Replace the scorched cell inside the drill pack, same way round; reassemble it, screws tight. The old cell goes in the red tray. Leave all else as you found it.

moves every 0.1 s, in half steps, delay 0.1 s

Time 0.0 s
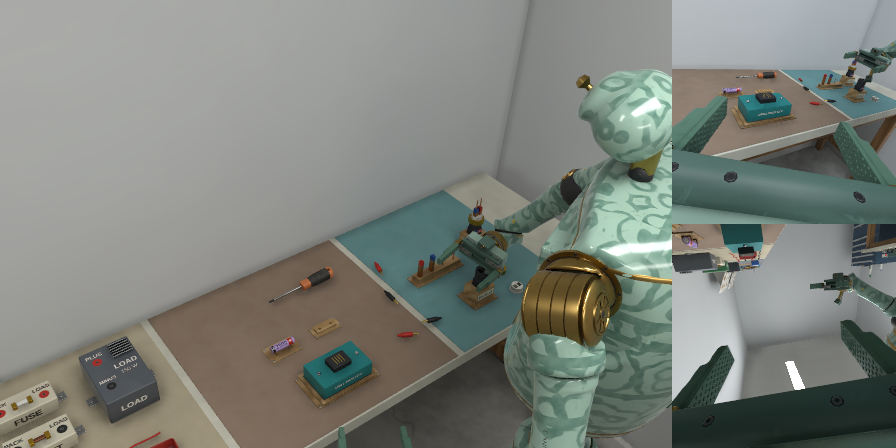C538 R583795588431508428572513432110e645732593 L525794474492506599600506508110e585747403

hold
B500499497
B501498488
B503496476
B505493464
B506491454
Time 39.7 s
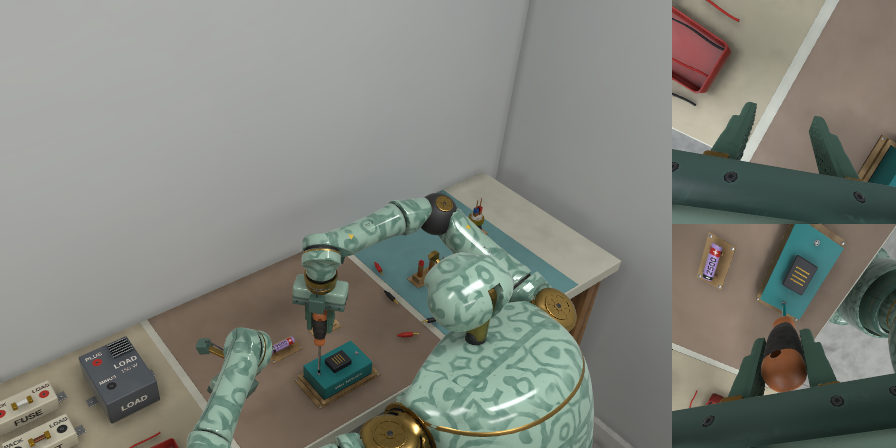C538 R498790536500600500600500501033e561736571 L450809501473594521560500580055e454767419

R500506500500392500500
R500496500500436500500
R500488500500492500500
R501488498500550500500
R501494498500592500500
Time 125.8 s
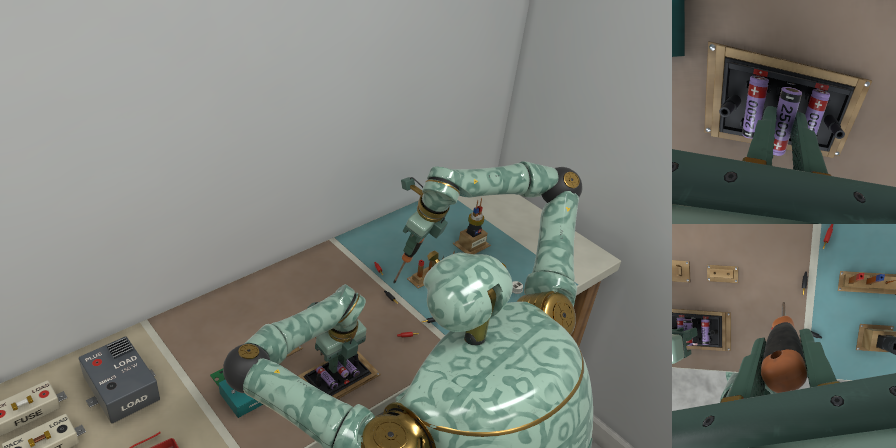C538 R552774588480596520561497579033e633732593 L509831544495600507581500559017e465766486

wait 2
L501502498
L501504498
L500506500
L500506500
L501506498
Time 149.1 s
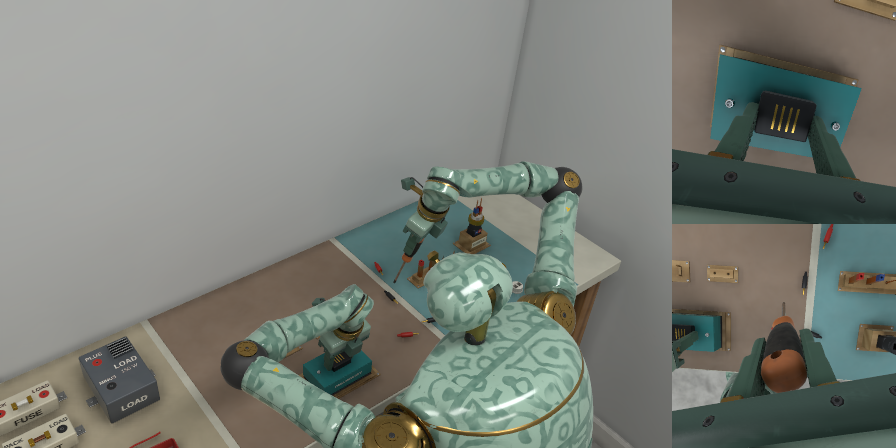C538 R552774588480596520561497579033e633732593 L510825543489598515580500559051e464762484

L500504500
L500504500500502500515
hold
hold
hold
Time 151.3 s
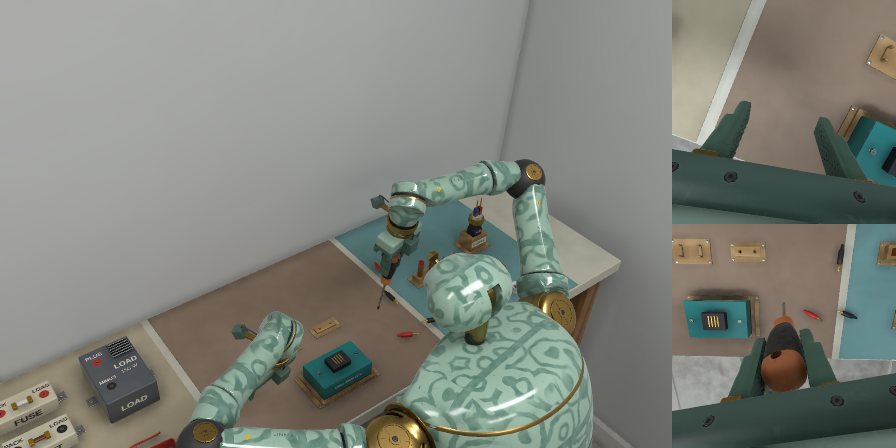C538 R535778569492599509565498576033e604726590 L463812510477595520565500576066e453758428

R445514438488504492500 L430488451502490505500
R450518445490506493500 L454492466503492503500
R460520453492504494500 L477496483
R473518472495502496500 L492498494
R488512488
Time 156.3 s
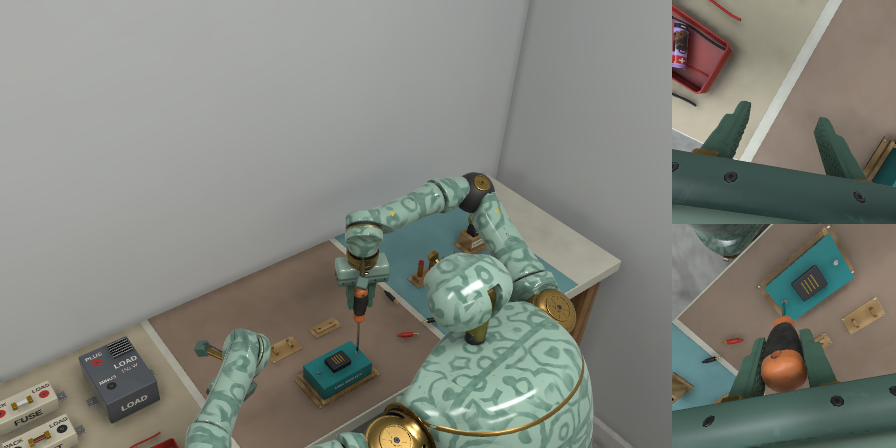C538 R521787552501600500408500460033e583733587 L449810501473594521560500580066e455759418

R500498500500386500500
R500500500500386500500
R503498499500388500500
R503498499500388500500
R500498500498386499500
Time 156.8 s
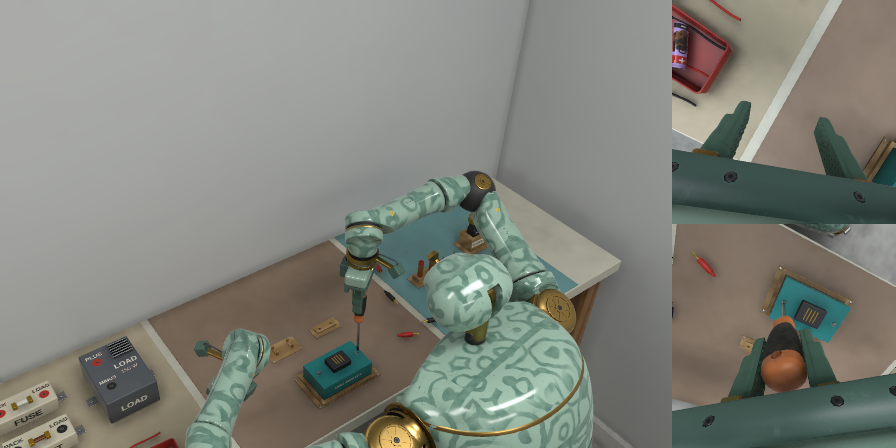C538 R521787552500600500492500400033e584731587 L449810501473594521560500580066e455759418

R500498500498386499500
R501498498499386502500
R503500499499386502500
R503500499500388500500
R500498500500388500500
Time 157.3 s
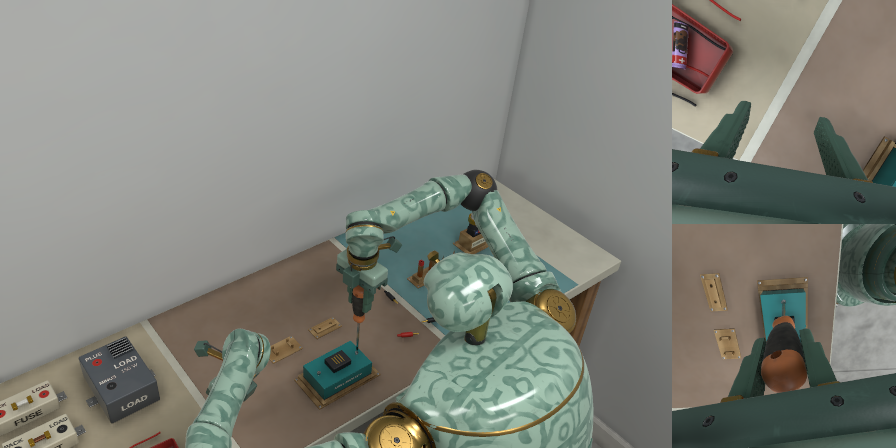C538 R521787552500600500585500447033e584730587 L449810501473594521560500580066e455759418

R500498500500386500500
R503498499500386500500
R503498499500388500500
R500500500500388500500
R500502500500394500500
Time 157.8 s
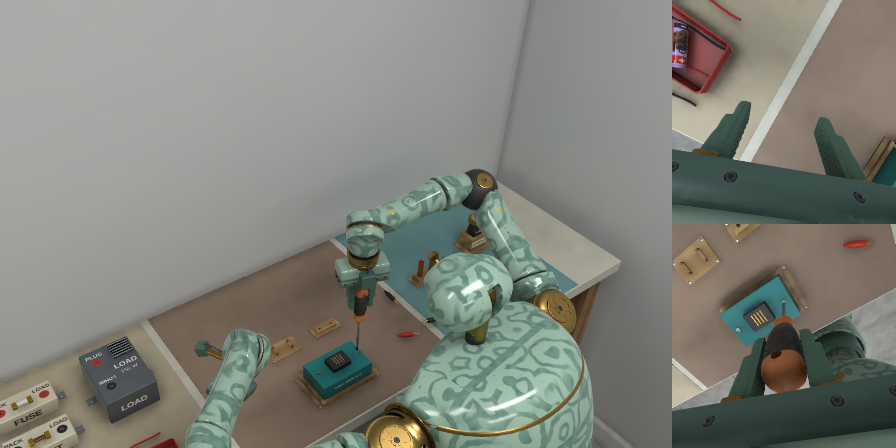C538 R521787552500600499587500550033e584730586 L449810501473594521560500580066e455759418

R501508498500434500500
R503514499500478500500
R503512499
R500504500500500500500
hold
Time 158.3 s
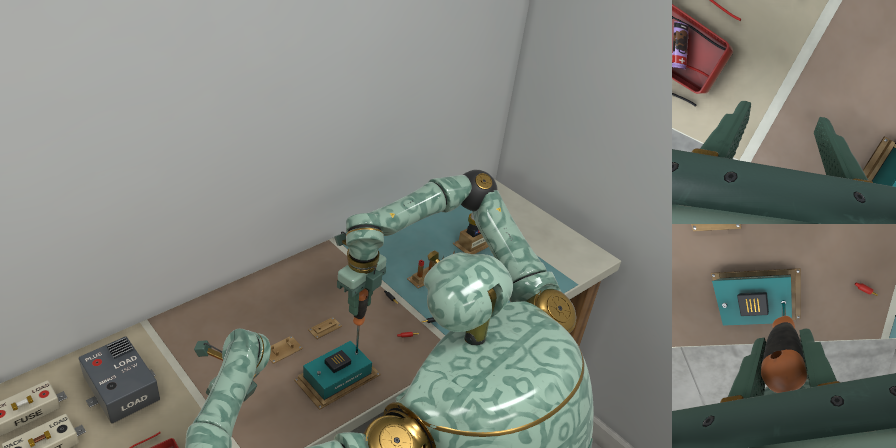C538 R521789552500600500568500573033e584731587 L449810501473594521560500580066e455759418

hold
R500504500500550500500
R503506499500598500500
R503506499500614500500
R502506501500616500500
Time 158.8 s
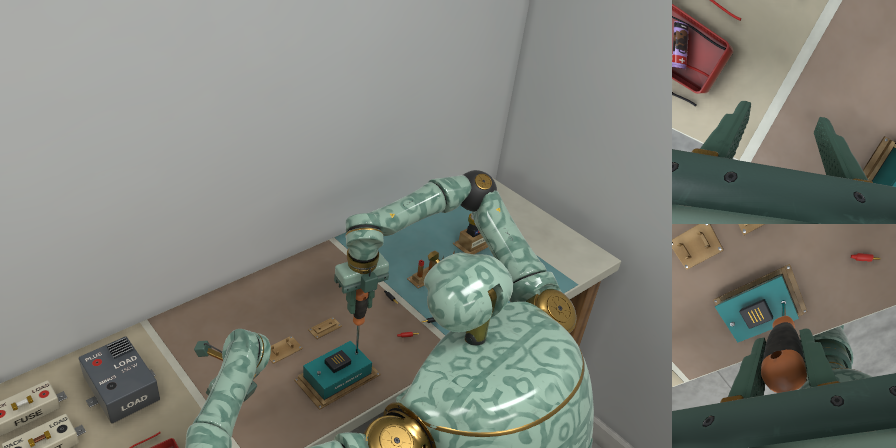C538 R521789552500600500597500524033e584731587 L449810501473594521560500580066e455759418

R502506501501616498500
R502506501501618498500
R502506501501618498500
R502506501501616498500
R502506501501616498500
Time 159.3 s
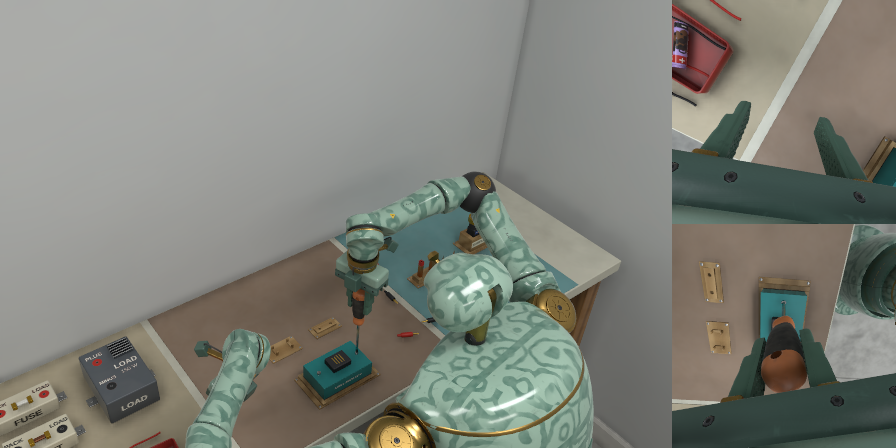C538 R520789552500600499566500425033e584733588 L449810501473594521560500580066e455759418

R502506501501618498500e500500500
R503506499501618498500
R503506499501616498500
R503506499499616497500
R502506501498616499500
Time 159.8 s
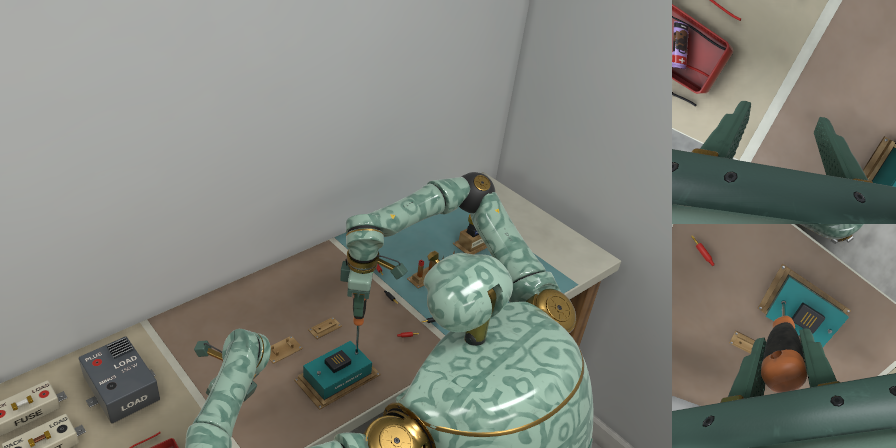C538 R520789552499600500463500407033e583733588 L449810501473594521560500580066e455759418

R502506501498618499500
R503506499499618497500
R501506498499616497500
R503506499498616499500
R503506499498616499500
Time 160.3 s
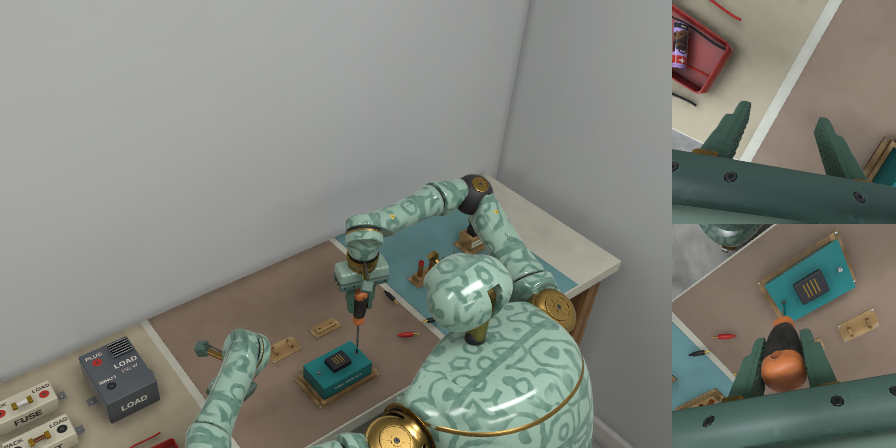C538 R521790552500600500401500490033e583735589 L449810501473594521560500580066e455759418

R503506499498618499500
R500506500498618499500
R500504500498608499500
R500496500498562499500
R501486498498506499500
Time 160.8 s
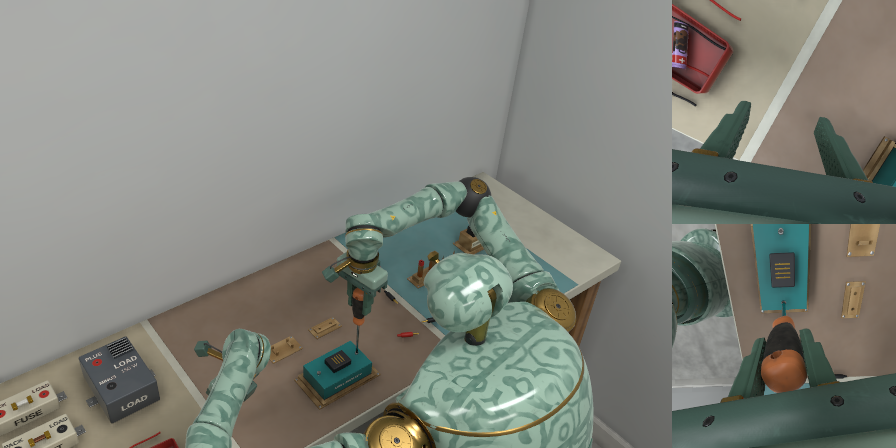C538 R520789552500600500432500573033e582737589 L449810501473594521560500580066e455759418

R503486499500450500500
R503494499500408500500
R500498500500390500500
R500498500499388502500
R501498498500388500500
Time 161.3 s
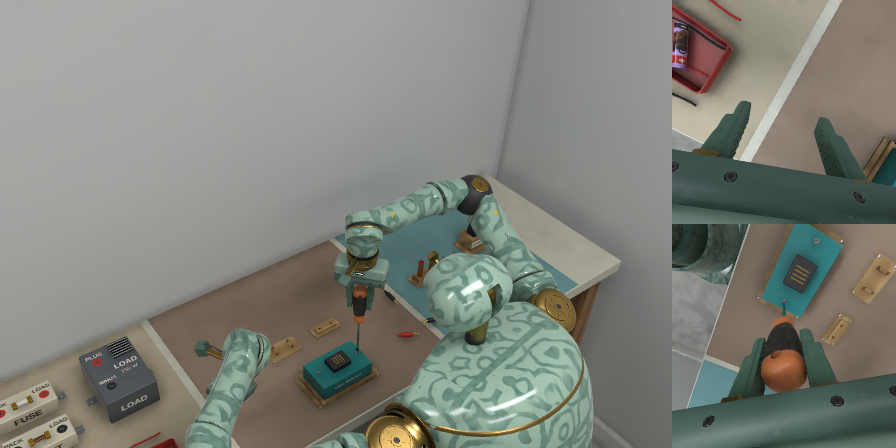C538 R520788552500600499400500502033e583735589 L449810501473594521560500580066e455759418

R501498498500386500500
R501498498500386500500
R502500501500388500500
R502500501500388500500
R501498498499386502500
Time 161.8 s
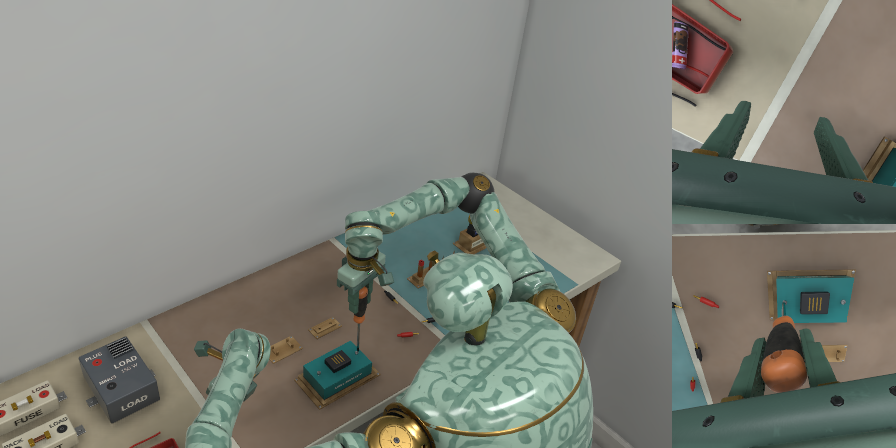C538 R521788552501600500451500413033e583733588 L449810501473594521560500580066e455759418

R501498498499386502500
R501498498500386500500
R501498498500386500500
R502500501500388500500
R502500501500388500500
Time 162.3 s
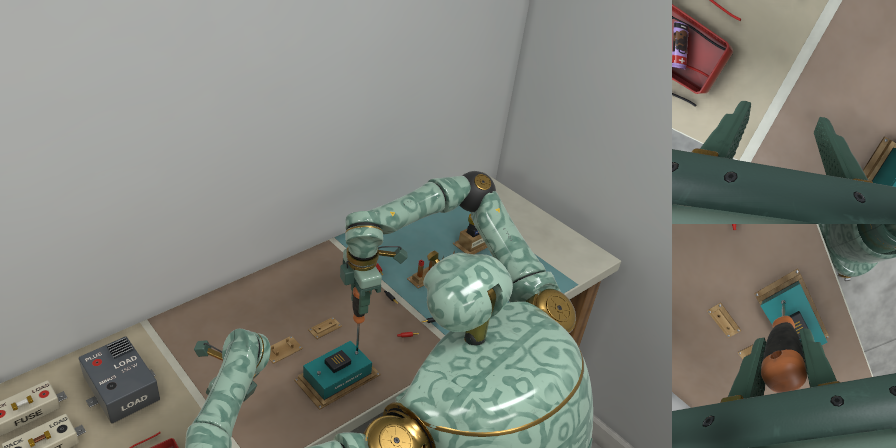C538 R521788552500600500554500416033e584732587 L449810501473594521560500580066e455759418

R503498499500386500500
R501498498500386500500
R500498500500388500500
R500498500500388500500
R502498501500386500500
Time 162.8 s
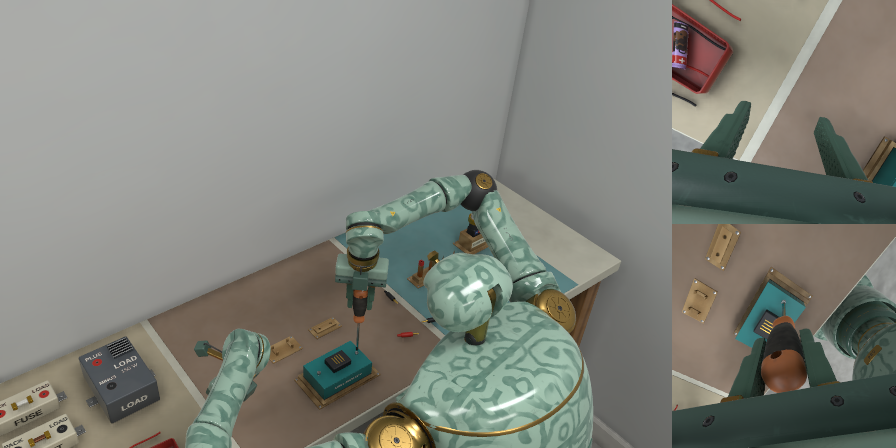C538 R521788552500600500600500509033e584731587 L449810501473594521560500580066e455759418

R503500499500386500500
R501500498500394500500
R500508500500434500500
R500516500
R503512499
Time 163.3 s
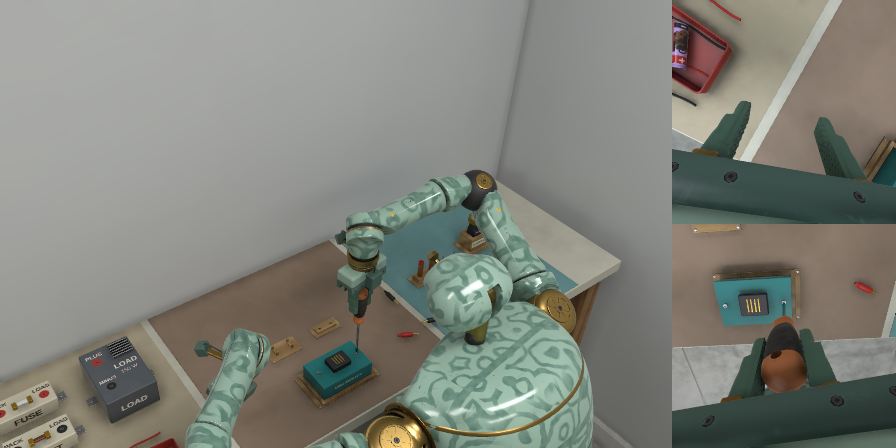C538 R521790552500600499569501573033e584731587 L449810501473594521560500580066e455759418

hold
hold
R500506500
R500506500501508498500
R500506500501548498500
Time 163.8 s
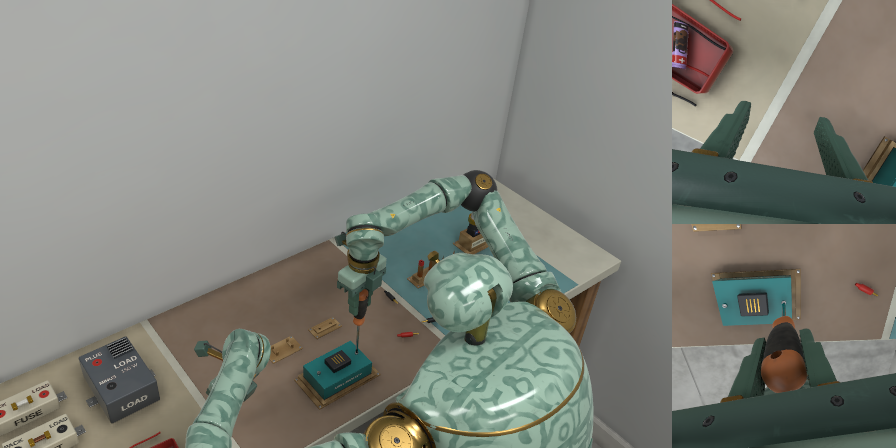C538 R521790552500600500570500571033e584731587 L449810501473594521560500580066e455759418

R502506501500592500500
R502506501500614500500
R502508501500618500500
R500508500500616500500
R500506500501616498500
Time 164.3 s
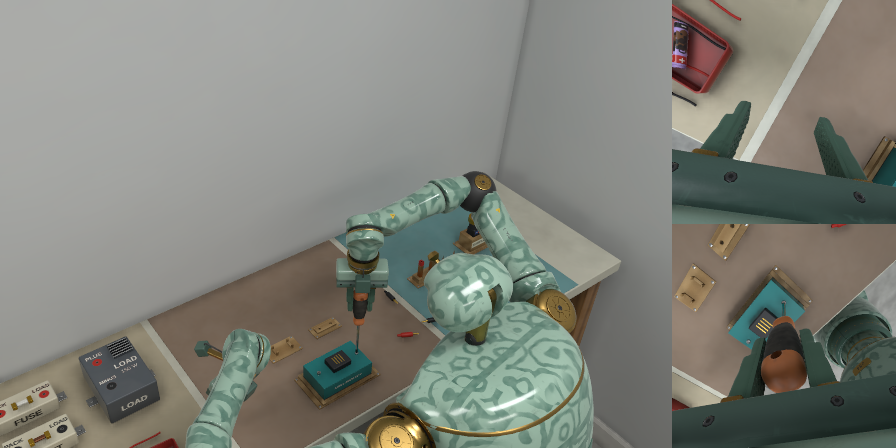C538 R521790552500600500598500481033e584732587 L449810501473594521560500580066e455759418

R502506501498616499500
R502506501500616500500
R502506501500618500500
R500506500501618498500
R500506500499616497500e499504502
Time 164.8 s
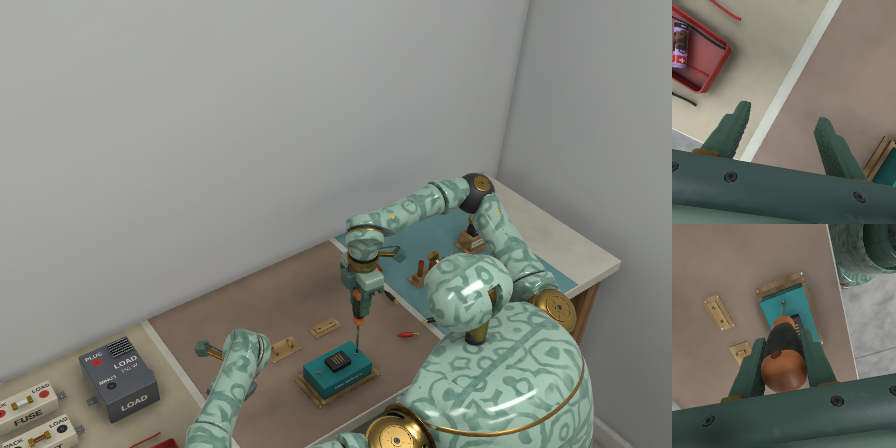C538 R520790552500600500528500404033e583734588 L449810501473594521560500580066e455759418

R502506501500616500500
R503506499500618500500
R503506499501618498500
R500506500499616497500
R502506501498616499500
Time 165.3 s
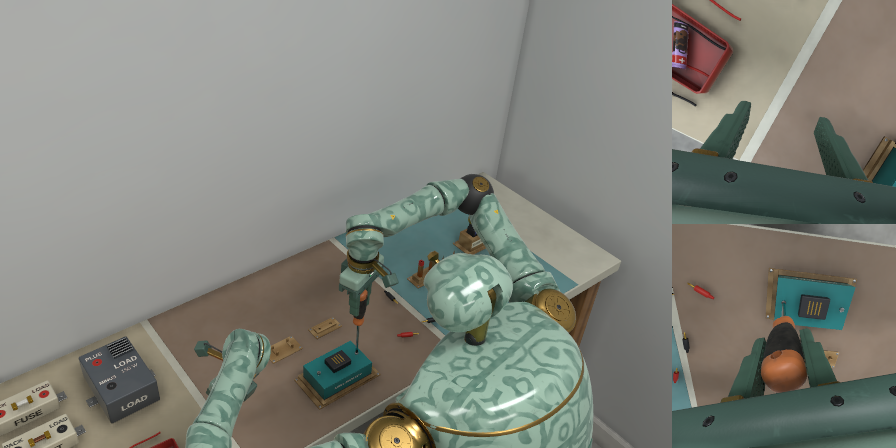C538 R520790552500600500427500431033e583735589 L449810501473594521560500580066e455759418

R503506499500618500500
R503506499500618500500
R500506500498616499500
R500506500498616499500
R500506500498616499500
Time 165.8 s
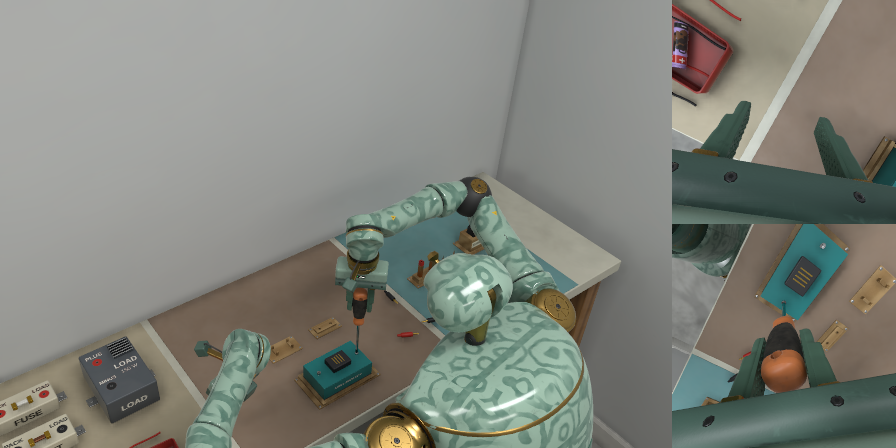C538 R520790552500600500406500533033e582738589 L449810501473594521560500580066e455759418

R502504501498608499500
R502496501498564499500
R503488499500508500500
R501486498500450500500
R501492498500408500500
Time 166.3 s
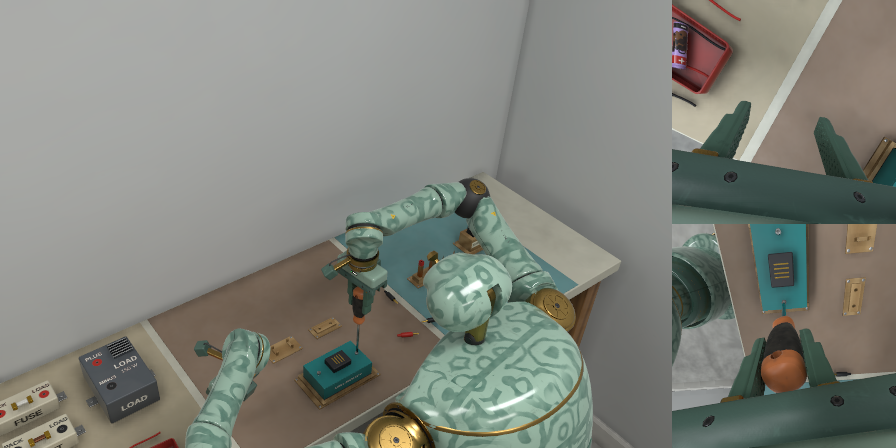C538 R521788552500600499420501561033e582738590 L449810501473594521560500580066e455759418

R500498500500390500500
R500500500500386500500
R501498498500386500500
R501498498500388500500
R500498500499388502500
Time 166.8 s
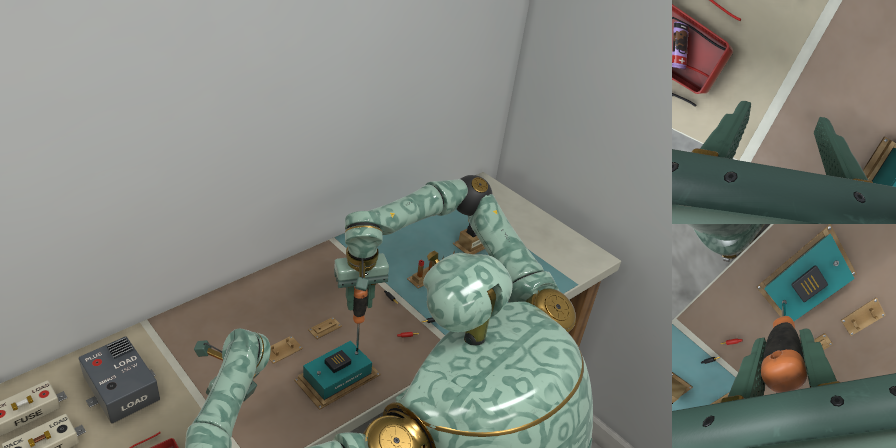C538 R520788552501600500408501460033e583735588 L449810501473594521560500580066e455759418

R500498500499386502500
R503498499500386500500
R503500499500388500500
R501500498500388500500
R501498498500386500500
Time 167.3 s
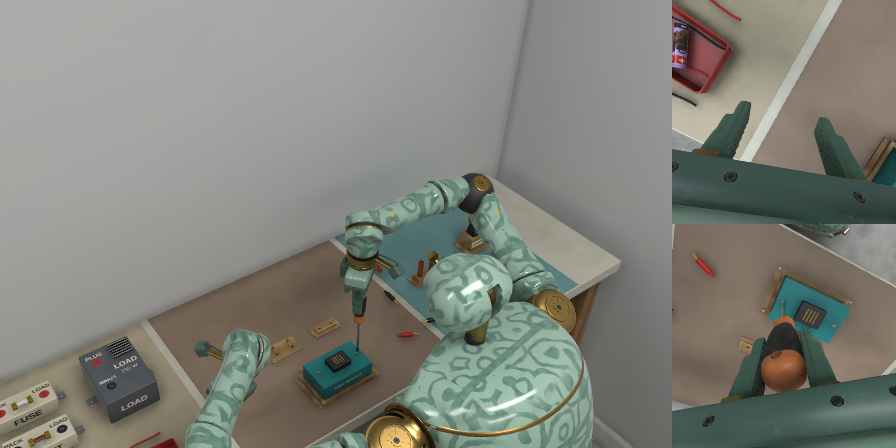C538 R521788552501600500492500400033e583733588 L449810501473594521560500580066e455759418

R501498498500386500500
R502498501500386500500
R502498501500386500500
R502498501500388500500
R501500498500388500500
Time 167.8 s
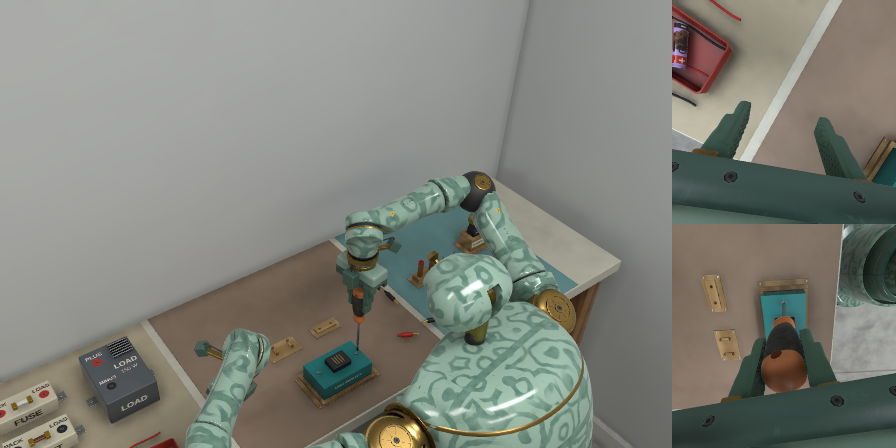C538 R521788552500600500585500447033e584732587 L449810501473594521560500580066e455759418

R501498498498386499500
R501498498498386499500
R502498501500388500500
R502500501500388500500
R500500500500394500500
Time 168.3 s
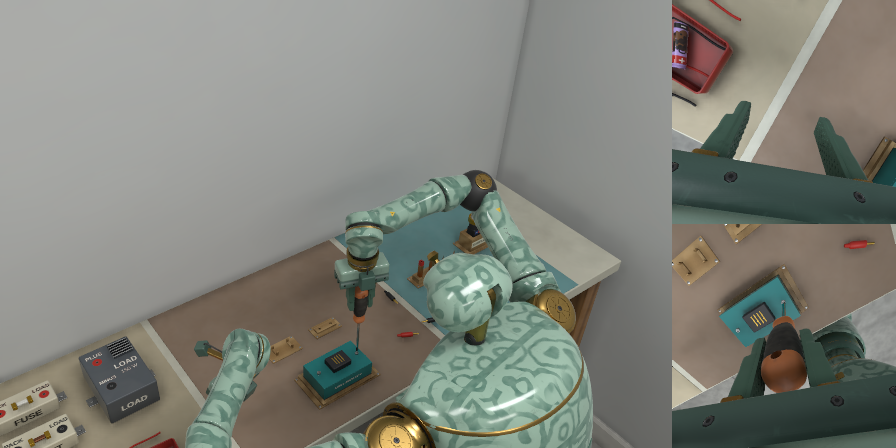C538 R521788552500600500587500550033e584731587 L449810501473594521560500580066e455759418

R501508498500434500500
R501516498500478500500
R502512501
R502506501500500500500
hold
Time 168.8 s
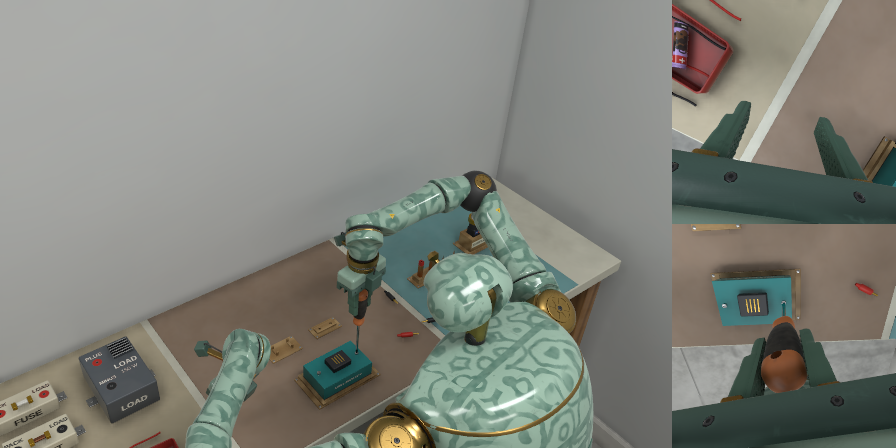C538 R521790552500600500568500573033e584731587 L450810501473594521560500580066e455759418

hold
R500506500500550500500
R502506501500598500500
R502506501500614500500
R500506500500616500500
R500506500501618498500
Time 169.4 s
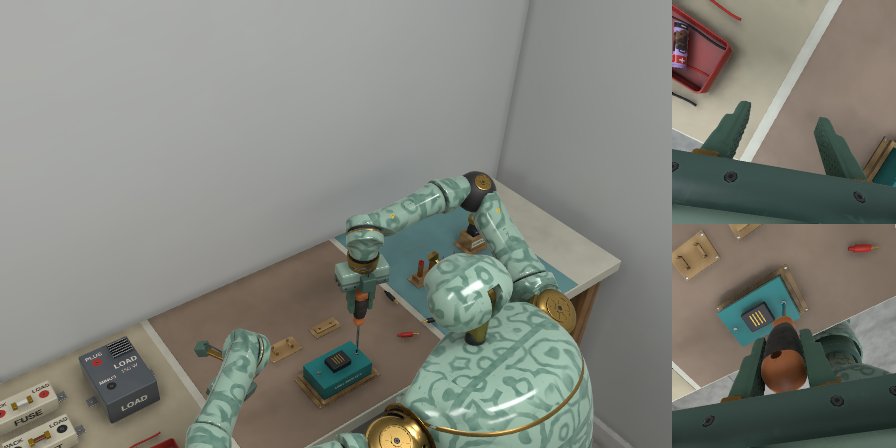C538 R521790552500600500599500514033e584732587 L449810501473594521560500580066e455759418

R500506500500618500500
R502506501500616500500
R502506501500616500500
R502506501500618500500
R502504501501618498500
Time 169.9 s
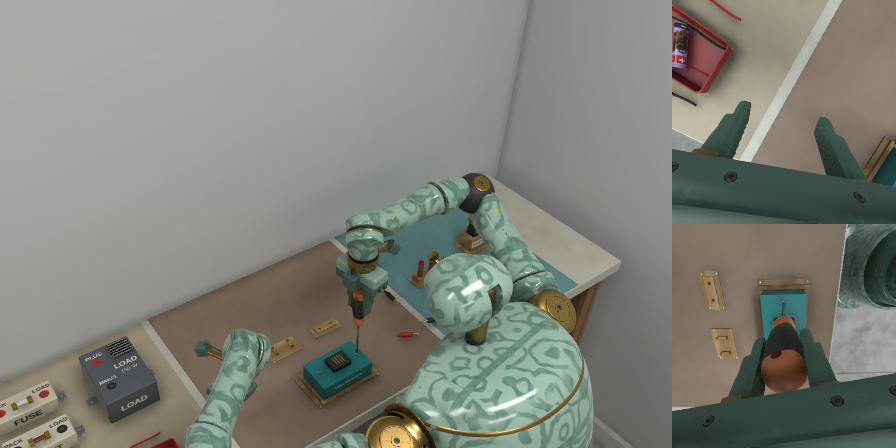C538 R521790552500600500557500418033e583734588 L449810501473594521560500580066e455759418

R502504501499616497500
R502504501499616497500
R503504499500618500500
R503504499501618498500e499504502
R500504500499616497500
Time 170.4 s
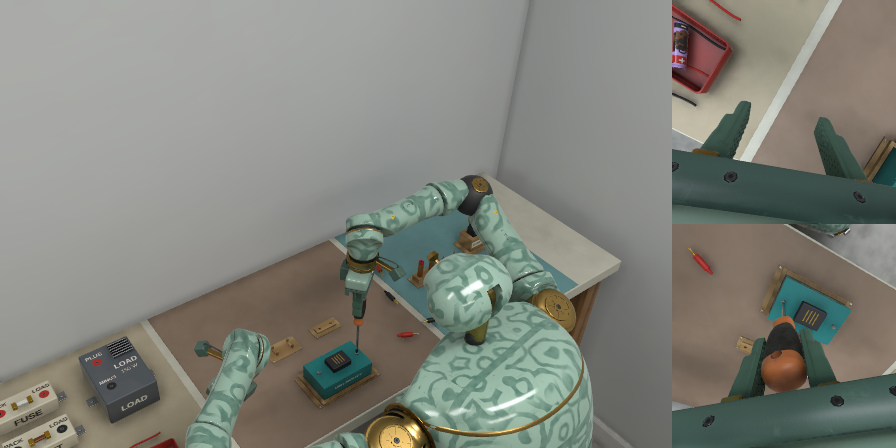C538 R521790552499600500453500412033e583736589 L449810501473594521560500580066e455759418

R500504500499616497500
R503504499500618500500
R503504499500618500500
R502504501498616499500
R500504500498616499500
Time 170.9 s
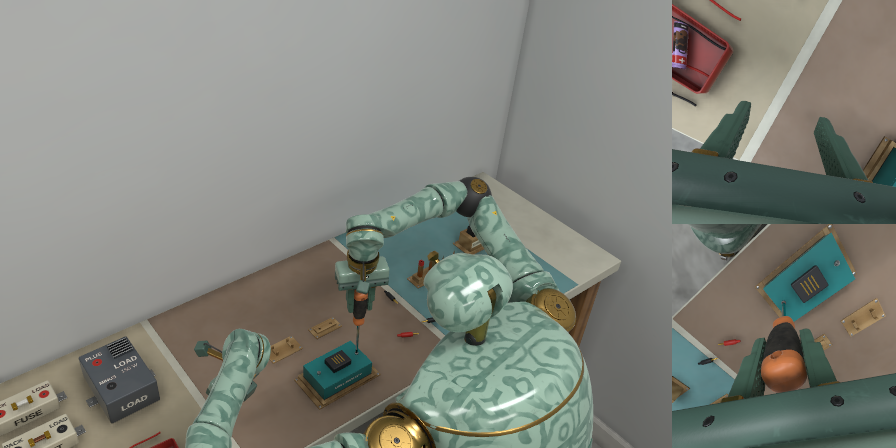C538 R521790552500600500400500501033e582738590 L449810501473594521560500580066e455759418

R501504498498618499500
R503502499500608500500
R503494499500562500500
R500486500498508499500
R500486500498450499500
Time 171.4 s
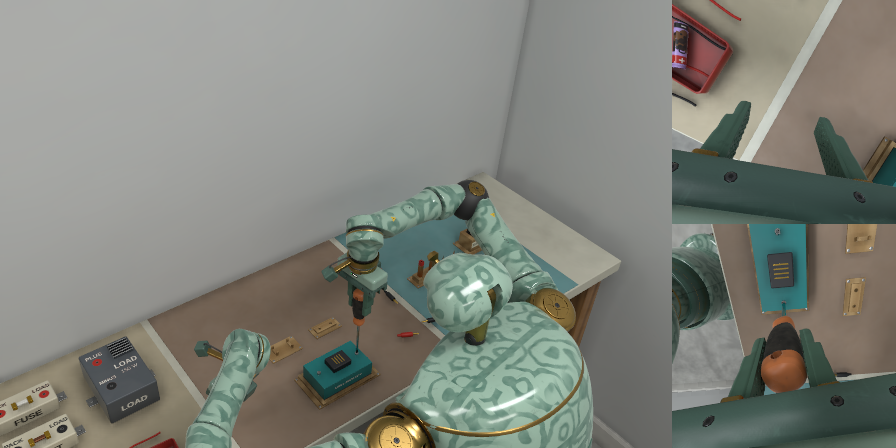C538 R521789552500600500431500573033e582739590 L449810501473594521560500580066e455759418

R501492498500408500500
R503498499500390500500
R500498500500386500500
R500498500500388500500
R501500498499388502500
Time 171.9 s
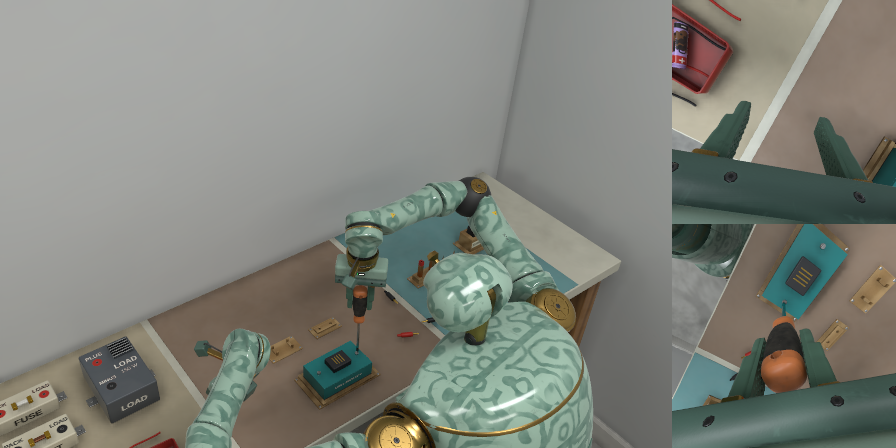C538 R520788552501600499400501491033e582736589 L449810501473594521560500580066e455759418

R501498498499386502500
R502498501500386500500
R502498501500388500500
R501498498500388500500
R501498498500386500500
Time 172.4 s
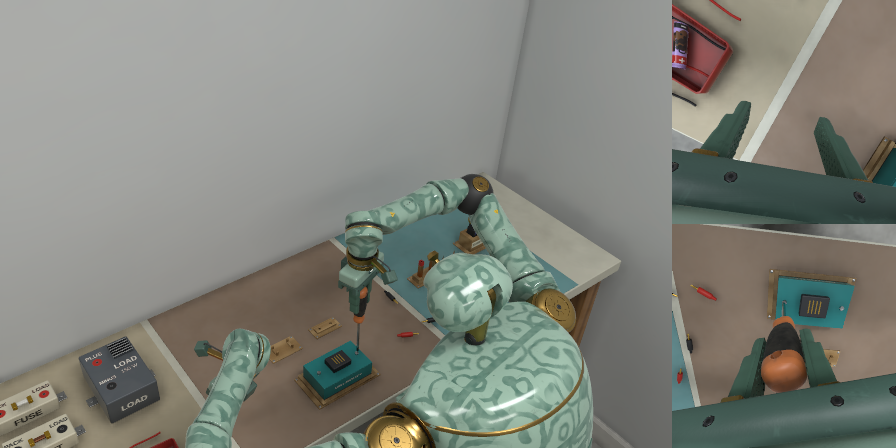C538 R521788552501600499461500408033e583734588 L449810501473594521560500580066e455759418

R501500498500386500500
R503500499499386502500
R503498499499386502500
R502498501500388500500
R500498500500388500500
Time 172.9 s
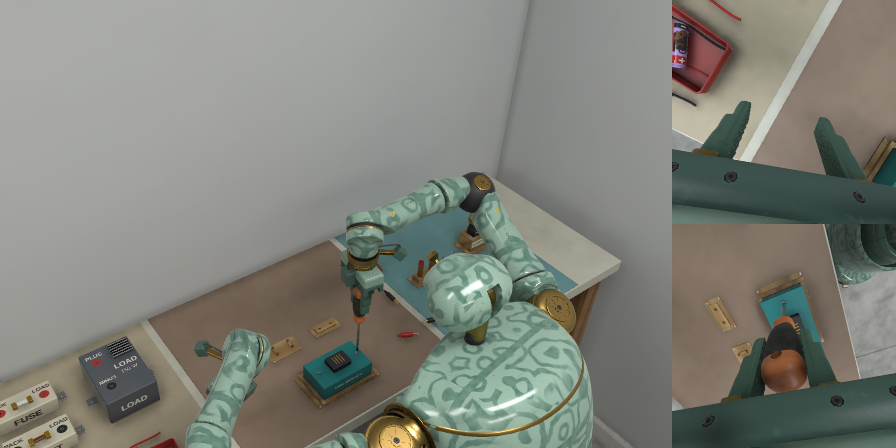C538 R521788552500600500564500423033e584732587 L449810501473594521560500580066e455759418

R500498500500386500500
R501498498500386500500
R501498498500386500500
R502500501500388500500
R502500501500388500500
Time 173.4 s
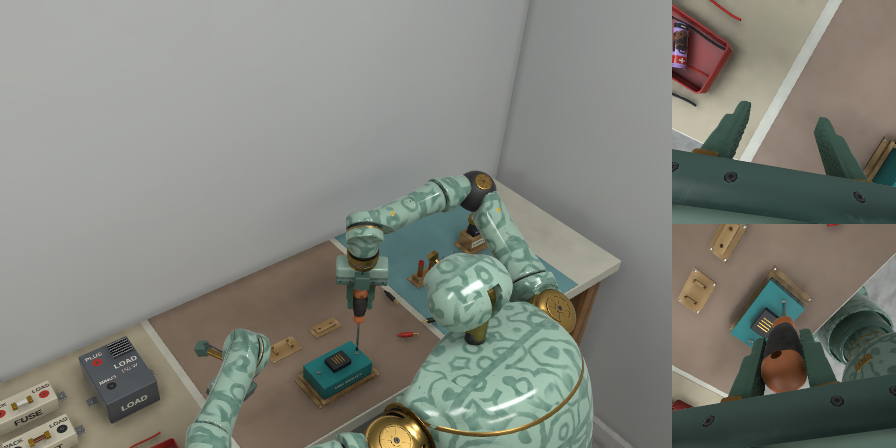C538 R521788552500600500598500520033e584731587 L449810501473594521560500580066e455759418

R501500498500394500500
R501508498500434500500
R501516498500478500500
R502512501
hold
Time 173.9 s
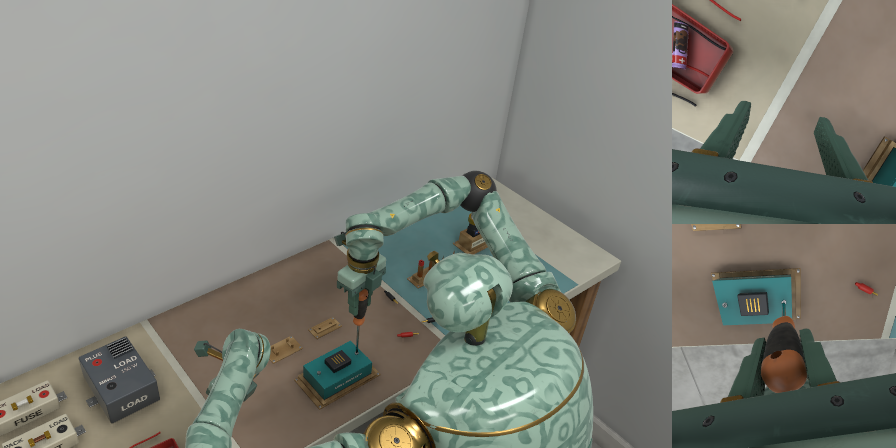C538 R521790552500600499568500573033e584732587 L449810501473594521560500580066e455759418

hold
R500504500
R500504500501508498500
R500506500501550498500
R502506501500594500500
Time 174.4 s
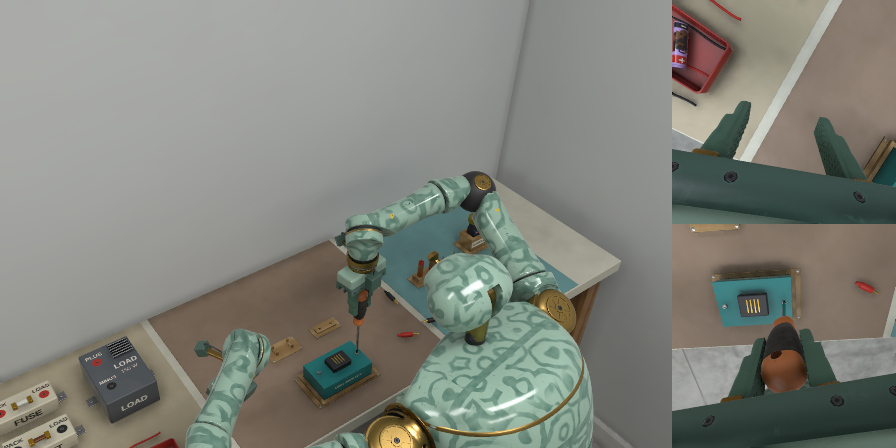C538 R520790552500600500579500561033e584732587 L449810501473594521560500580066e455759418

R502508501500612500500
R502510501500616500500
R502510501501616498500
R502510501501616498500
R502510501501616498500
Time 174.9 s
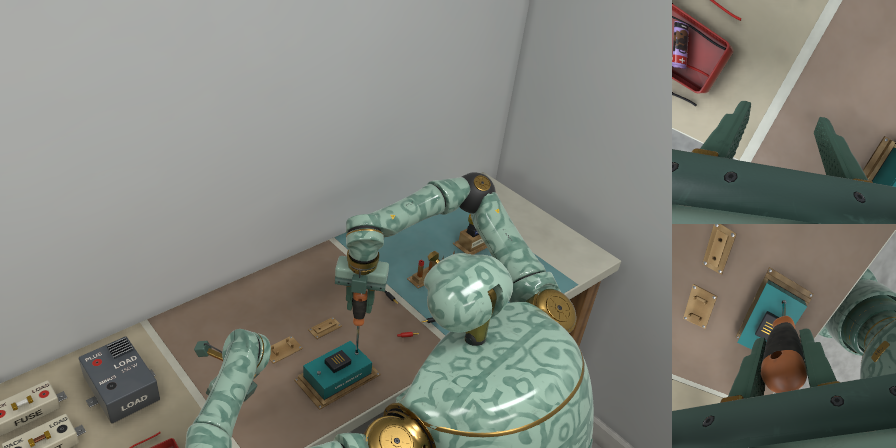C538 R520790552500600500592500460033e583733588 L449810501473594521560500580066e455759418

R502510501501618498500
R502510501499618497500
R502510501499616497500
R502510501498616499500
R503508499500618500500
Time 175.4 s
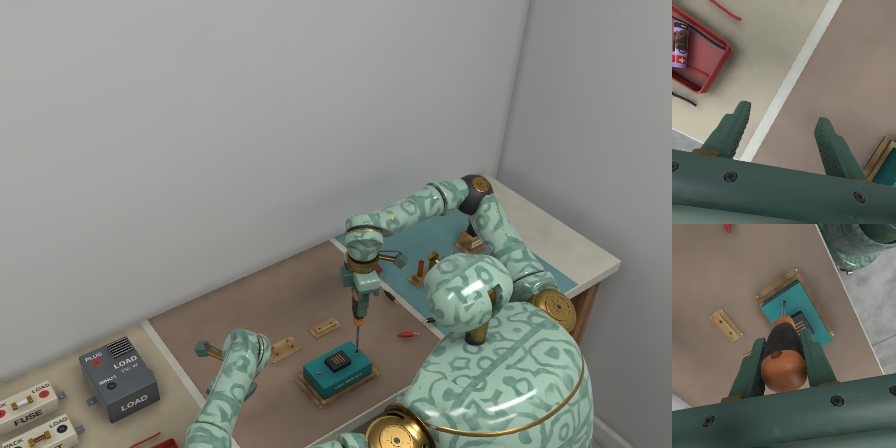C538 R520790552500600500507500400033e583735589 L449810501473594521560500580066e455759418

R503508499499618497500
R502508501499616497500
R502508501498616499500
R503508499498618499500
R503508499498618499500
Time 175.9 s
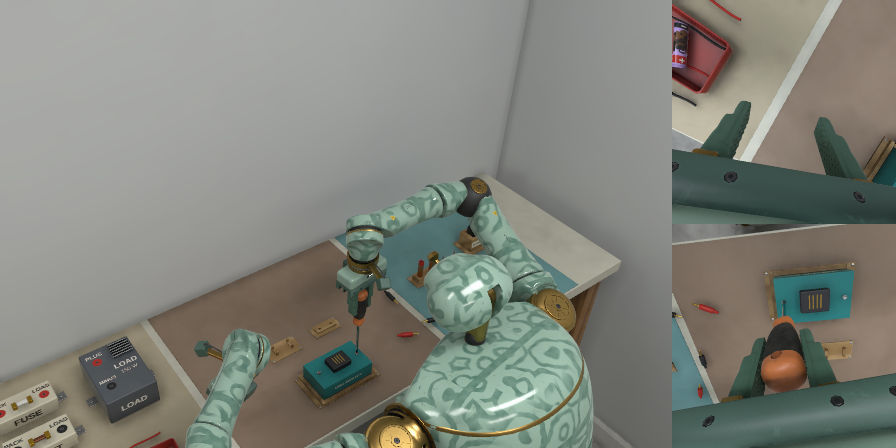C538 R521790552499600500414500449033e582738590 L450810501473594521560500580066e455759418

R501508498498616499500
R500508500498616499500
R500508500498616499500
R500508500498616499500
R500506500498608499500
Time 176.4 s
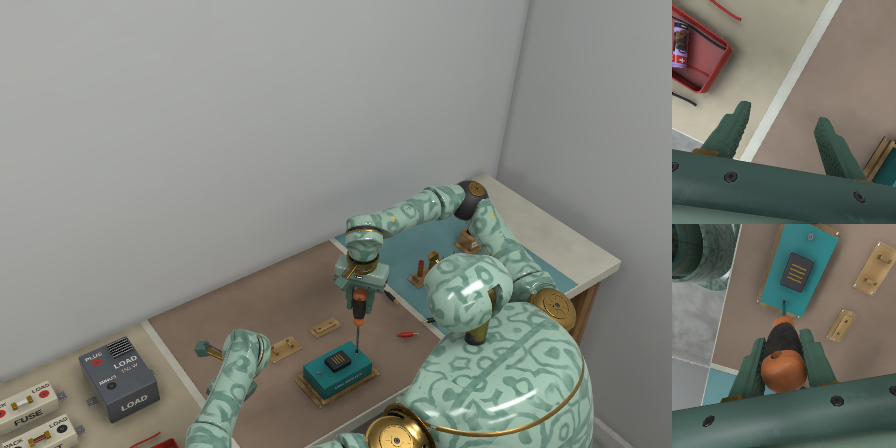C538 R521790552500600500415500552033e581741590 L449810501473594521560500580066e455759418

R503498499500564500500
R503490499499508502500
R500488500499450502500
R500492500500408500500
R500498500501390498500
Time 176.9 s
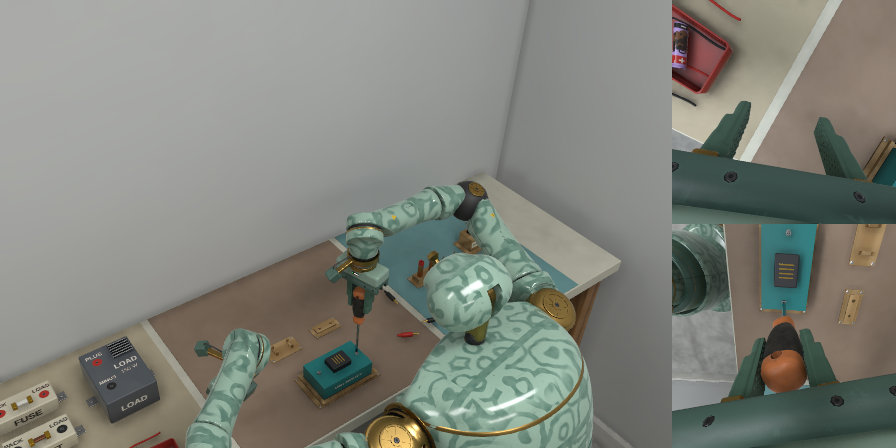C538 R521789552500600500410500543033e582740590 L449810501473594521560500580066e455759418

R501498498500388500500
R503498499500388500500
R502498501500386500500
R500498500500386500500
R501500498500386500500
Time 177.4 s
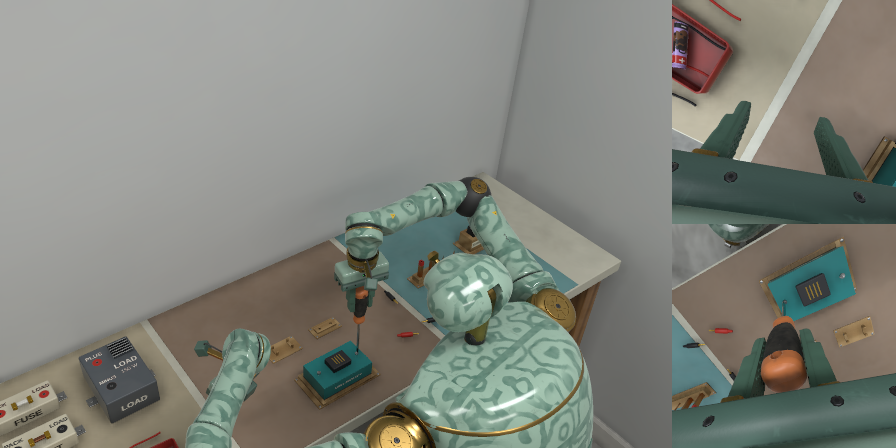C538 R521789552501600500419500441033e582737589 L449810501473594521560500580066e455759418

R501500498499386502500
R501498498500388500500
R500498500500388500500
R500498500500386500500
R503498499500386500500
